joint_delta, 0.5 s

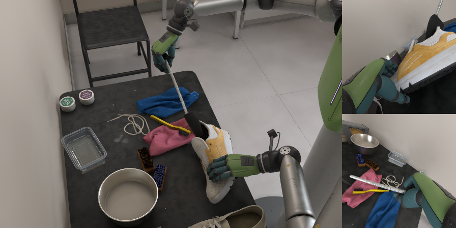R joints 57 47 -58 84 87 -58 -7, 608 -211 194, -15 21 -97, 80 60 1, 0, tips 13 46 123, 21 48 125, 4 49 126, -13 47 122, -27 49 109. L joints 30 45 -93 127 -37 -89 100, 382 133 74, 46 2 -89, -88 -9 -46, 72, tips 14 -3 126, 21 -92 126, 4 -87 127, -12 -85 122, -28 -85 109. Camera 462 805 1101, 9 -66 -75, -99 -13 0

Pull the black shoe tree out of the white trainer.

R454617556563603542482500t507512496i499491496m501494497r500500500l499500500 L499501500494504502503485t500479501i499522499m500514498r500504500l500500500
